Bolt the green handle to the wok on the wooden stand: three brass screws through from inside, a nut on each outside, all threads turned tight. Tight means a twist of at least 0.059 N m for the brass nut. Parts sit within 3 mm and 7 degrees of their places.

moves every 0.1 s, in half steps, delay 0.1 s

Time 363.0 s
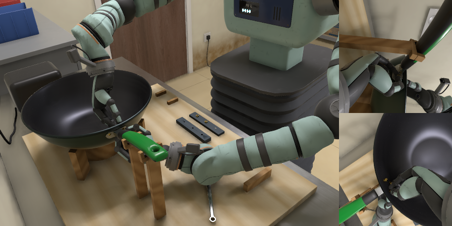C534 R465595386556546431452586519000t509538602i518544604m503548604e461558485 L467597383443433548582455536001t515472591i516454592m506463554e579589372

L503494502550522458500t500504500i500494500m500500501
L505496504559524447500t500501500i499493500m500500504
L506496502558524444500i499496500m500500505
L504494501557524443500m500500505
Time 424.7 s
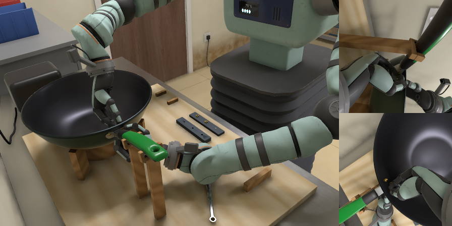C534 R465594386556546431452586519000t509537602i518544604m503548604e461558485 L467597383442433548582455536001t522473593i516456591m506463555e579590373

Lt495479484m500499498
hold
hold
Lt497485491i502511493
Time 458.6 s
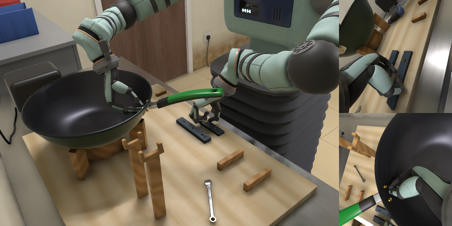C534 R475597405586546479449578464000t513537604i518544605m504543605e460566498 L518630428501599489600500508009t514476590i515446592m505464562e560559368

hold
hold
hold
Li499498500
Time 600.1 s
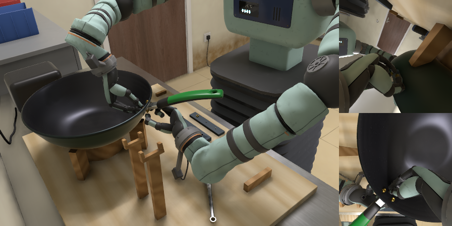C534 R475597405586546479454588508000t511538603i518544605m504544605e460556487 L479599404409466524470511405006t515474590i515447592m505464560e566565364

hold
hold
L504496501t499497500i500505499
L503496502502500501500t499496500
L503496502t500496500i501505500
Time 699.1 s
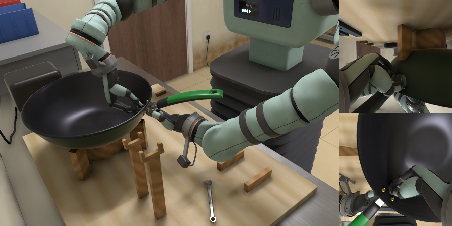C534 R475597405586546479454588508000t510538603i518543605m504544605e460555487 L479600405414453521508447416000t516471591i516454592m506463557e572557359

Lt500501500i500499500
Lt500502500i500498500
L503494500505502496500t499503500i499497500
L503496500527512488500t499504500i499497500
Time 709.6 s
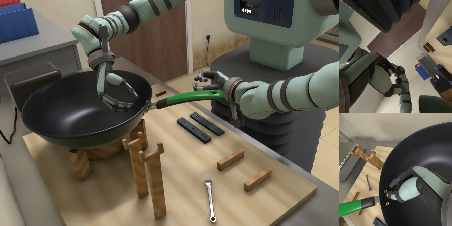C534 R472592403583547470446556438010t513528605i518551605m504551605e461572504 L511601440403511523479517404009t515476591i515445591m505464562e578556356

L504504508519486472500e510520500
L504504505521484473500e510520500
L503508502519484475500
L503510502519484475500
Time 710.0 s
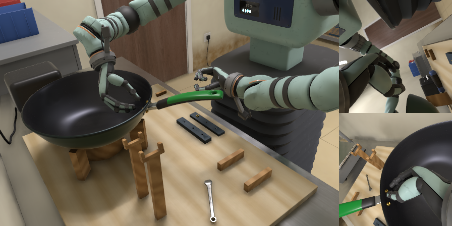C534 R472592403583547470446557438010t513528605i518551605m504551605e461573504 L511603441405527516493533406009t515476591i515445591m505464562e580559356

L506508502517484478500
L504504501507490488500
L502498501502498497500
hold
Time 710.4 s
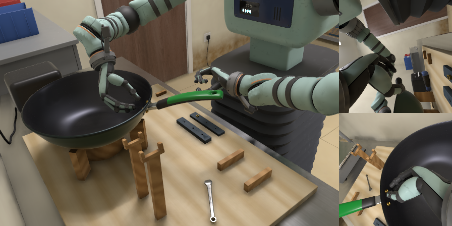C534 R472592403583547470446557438010t513528605i518551605m504551605e461573504 L512605441409540510508543410009t515476591i515445591m505464562e582563356

hold
hold
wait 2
L500498503
hold
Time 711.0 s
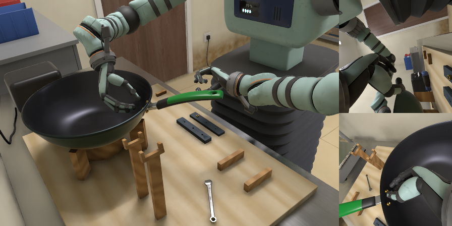C534 R472592403583547470446557438010t513528605i518551605m504551605e461572504 L511605441409539511508543410009t515476591i515445591m505464562e582563356

hold
L504502501506492489500
L507508500514482478500
L506508499518478476500e501514506
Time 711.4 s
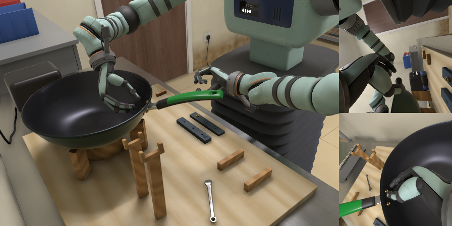C534 R472592403583547470446557438010t513528605i518551605m504551605e461572504 L512606441411544508515546412009t515476591i515445591m505464562e582564356

L503506500515478477500
L502506501513476477500
L500508500513474477500
L498508499513474477500
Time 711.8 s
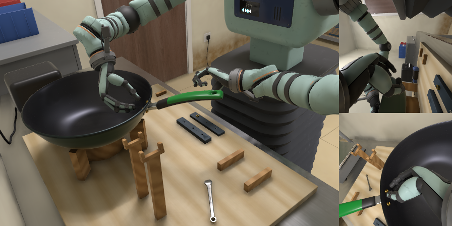C534 R472592403583547470446557438010t513528605i518551605m504551605e461572504 L512609440420560499538551423009t515476591i515445591m505464562e581567358

L498506499510474477500e484512511
L498506499508474476500
L496508499507474475500
L497510500507472475500
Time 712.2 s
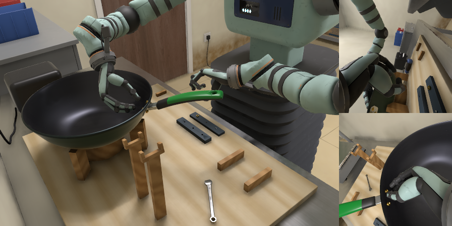C534 R472592403583547470446557438010t513528605i518551605m504551605e461572504 L512612439435575488564546439009t515476591i515445591m505464562e578572361

L497510500505472476500
L499510502505474476500
L500510500505474476500e479522524
L500512500504472475500e479524527
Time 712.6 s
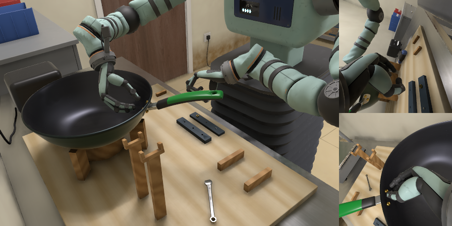C534 R472592403583547470446557438010t513528605i518551605m504551605e461572504 L511615439454587481583534456009t515476591i515445591m505464562e574578366

L499512502504472475500e483532532
L500510503504472478500e489534534
L499512502503470480500e489536537
L500512500505470481500e491536538
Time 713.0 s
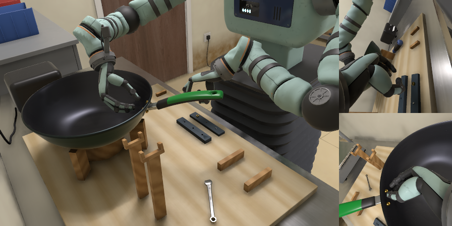C534 R472592403583547470446557438010t513528605i518551605m504551605e461572504 L511618439472593476594521474009t515476591i515445591m505464562e572583372

L502512501505470481500
L502512501503468480500
L503512500503470482500
L503510500503476487500
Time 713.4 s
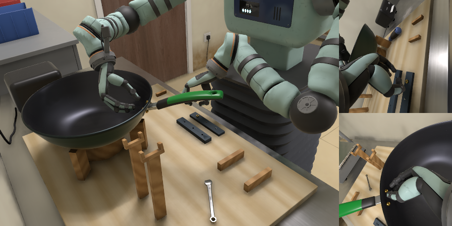C534 R472592403583547470446557438010t513528605i518551605m504551605e461572504 L512622439493597475600506498009t515476591i515445591m505464562e570592382

L503506500500482490500
L503502500
hold
hold
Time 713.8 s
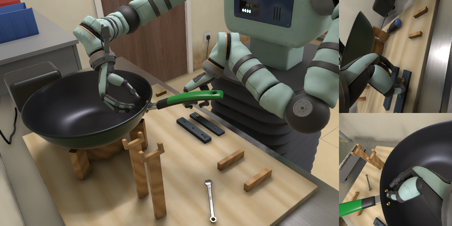C534 R472592403583547470446557438010t513528605i518551605m504551605e461572504 L512624439502597476600500508009t515476591i515445591m505464562e571598388

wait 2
R510500497 L502508494
R516504492500502500500 L503520490e503490482
R517504491 L504522488500498500500e505490484
R515502494 L503518490
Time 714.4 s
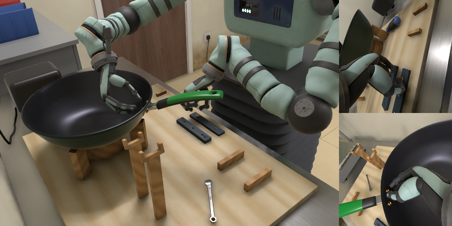C534 R474593402583547470446557438010t513528605i518551605m504551605e461573503 L512626438502597475600500508009t515476591i515445591m505464562e571597386

R511502496 L504514495
R508502499 L503510500
R506500499 L503504500
R506498499
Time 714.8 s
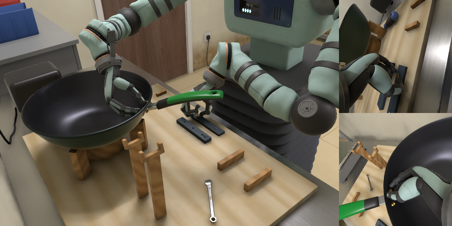C534 R476594401583547469446557438010t513528605i518551605m504551605e462574502 L512630436502597475600500509009t515476590i515445591m505464562e572596385

hold
hold
Rt500503500i500497500m500497500
Rt500506500i500494500m500495500
Rm500495500
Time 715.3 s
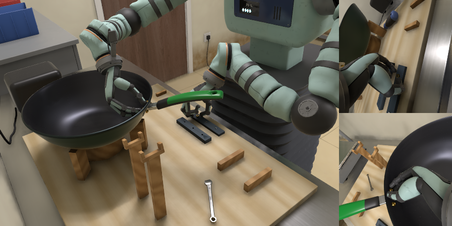C534 R476594401583546469446557438008t513529605i518549606m504549605e462574502 L513630436502597476600500509009t515476590i515445591m505464562e572596385

Rt500506500i500494500m500495500
Rt500503499i500497499m500499499
Rt500506498i499495498m500498499 Lt500499501
Ri499495498m500498499
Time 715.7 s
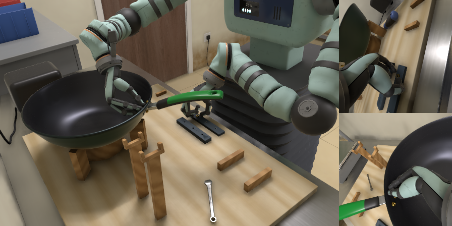C534 R476594401583546469446557438000t513534605i518544606m504545605e462574502 L513630436502597476600500509009t515476590i515445591m505464562e572596385

Rt501506498i499496498m500497499
hold
Ri500498499
Rt501505499i500499500m500498500
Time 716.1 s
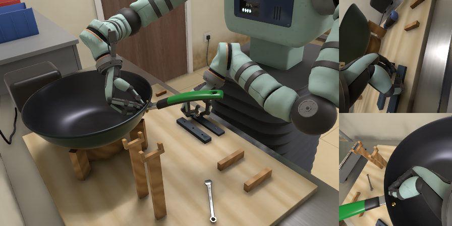C534 R476594401583547469445557438000t512534604i517541605m503544605e462574502 L513630436502597476600500509009t515476590i515445591m505464562e572596385

hold
R506498499
Rt501506498i500497499m500498499 Lt500500501
Rt501507498
Rm500497499
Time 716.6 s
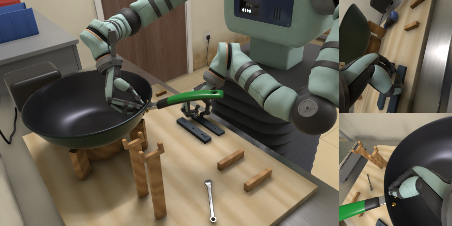C534 R476594401583546469445557438000t512535604i518542605m503544605e462574502 L513630436502597476600500509009t514476591i515445591m505464562e572596385

hold
hold
hold
hold
hold
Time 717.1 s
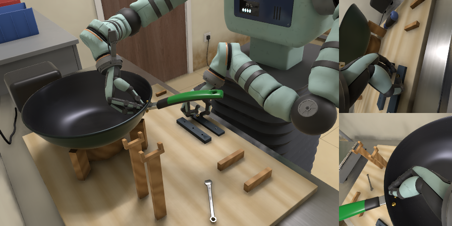C534 R476594401583546469445557438000t512535605i518542605m503542605e462574502 L513630436502597476600500509009t514476591i515445591m505464562e572596385

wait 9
Lt501500500
hold
hold
hold
Lt500499500
hold
hold
hold
hold
hold
hold
Lt501499500
hold
hold
hold
hold
hold
hold
Lt501499499
hold
hold
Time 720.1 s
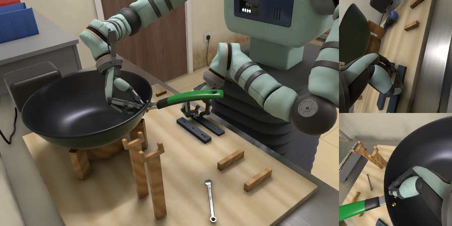C534 R476594401583546469446557438000t512535605i518542605m503542605e462574502 L513630436502597476600500509008t515475590i515445591m505464562e572596385

hold
L503498500t499501501
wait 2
L503498500t500501501
Lt500501502
hold
Lt499502502
hold
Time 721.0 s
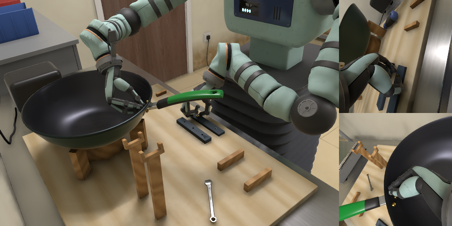C534 R476594401583546469446557438000t512535605i518542605m503542605e462574502 L512630436502597476600500509008t515475590i515445591m505464562e572596385

hold
hold
hold
hold
Lt500503502
hold
hold
hold
Lt499503502
hold
hold
Lt499504502
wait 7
Lt500504502
hold
hold
hold
hold
hold
Lt500503501
hold
hold
hold
Lt500502501
Lt500502500
hold
hold
L504498498i500501500
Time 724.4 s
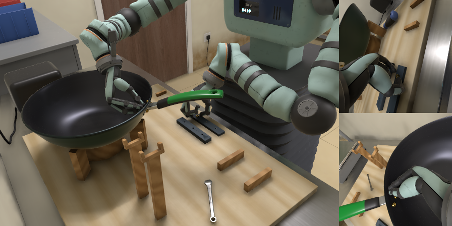C534 R476594401583546469446557438000t512535605i518542605m503542605e462574502 L512630436502597476600500509009t514476589i515445591m505464562e572596385

L502496497t500497501i500505500
hold
Li500505500
Lt500497500i500499499
Rt501505499 Li500499499
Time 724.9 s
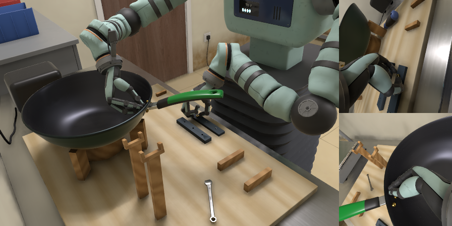C534 R476594401583546469446557438000t512535605i518542605m503542605e462574502 L512630436502597476600500509006t514474590i515448592m505464562e572596385

Lt500497500
Rt502507498i499496498
Lt500497500
Ri499495498 Lt500499500
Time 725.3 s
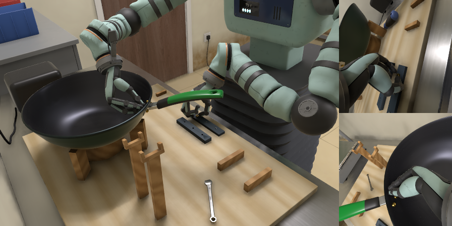C534 R476594401583546469445557438000t512535605i518542605m503542605e462574502 L512630436502597476600500509004t514472590i515447592m505464562e573596385

Ri500496499 Li500502499
Lt501498499i501504499m500500498
Lm500500497
Rt501504499i499497499
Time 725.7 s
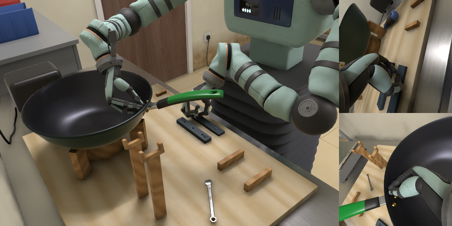C534 R476594401583546469446557438000t512536605i518543606m503542605e462574502 L512630436502597476600500509004t514471590i515447591m505464562e573596385

Lm500500497
Lm500500497
Rt502507498i500495498 Li500504498
Lm500500497
hold
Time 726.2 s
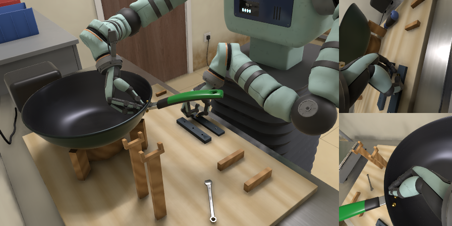C534 R476594401583546469446557438000t512536605i518542605m503542605e462574502 L512630436502597476600500509004t514472590i515447592m505464556e572596385

Rt501505498i499497499 Lm500499498
hold
L503496500
Rt501506499 L503494500
hold
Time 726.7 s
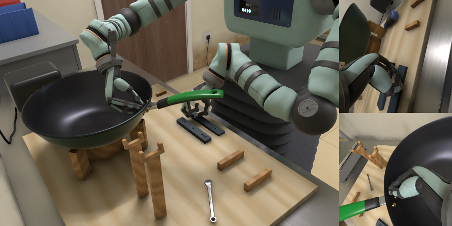C534 R476594401583546469446557438000t512535605i518542606m503542605e462574502 L512630436502597476600500509004t514472590i515447592m505463554e572596385

Rt502507498i500495498 Lt500497499
Rm501498500 L503498500
Rt502507497 L503500500i500501500
Rt501505499i499497499m500499500 Lt501497499
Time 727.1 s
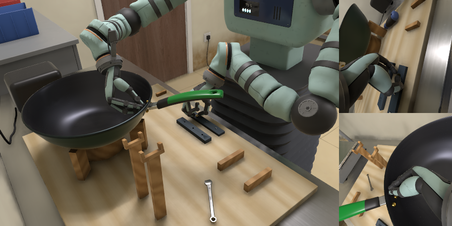C534 R476594401583546469445557438000t512536605i518542605m503542605e462574502 L512630436502597476600500509001t514471590i515451590m505463554e572596385

Li500501500
hold
Rt501507497i500494498m500498499
hold
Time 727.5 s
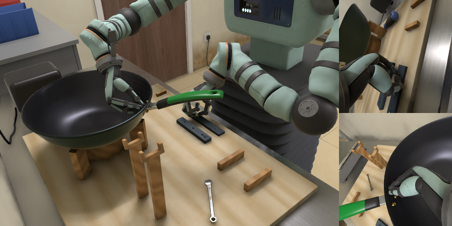C534 R476594401583547469445557438000t512536605i517543606m503541605e462574502 L513630436502597476600500509000t514470590i516452590m505463554e573596385

hold
hold
R503496500 L503498500
hold
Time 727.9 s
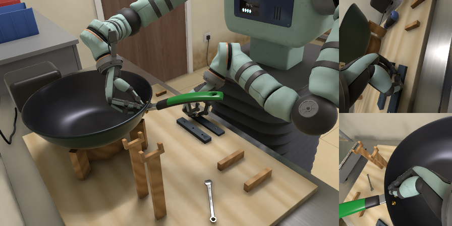C534 R476594401583546469445557438000t512536604i519542605m503541605e462574502 L513630436502597476600500509000t515470590i516452590m505463554e573596385

Rt502507498 Lt500497499i500501500
hold
R502498501
Li500501500
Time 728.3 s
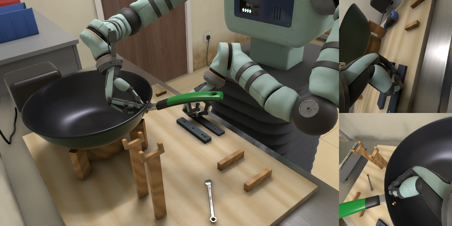C534 R476594401583547469446557438000t512536604i519541605m503541605e462574502 L513630436502597476600500509000t515469589i516452590m505463554e573596385

Rt501506498 Li500501500
R503498500t501506499i499496499
L500498500t500497499
R503500500 Li500501500
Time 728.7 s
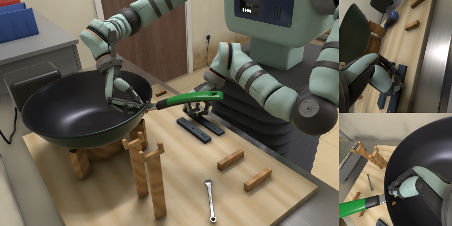C534 R476594401583546469446557438000t511536605i518541605m503541605e462574502 L513630436502597476600500509000t515469590i516453590m505463554e573596385

L500500500
hold
Rt502507498i499496499
Rt502508497i499495498
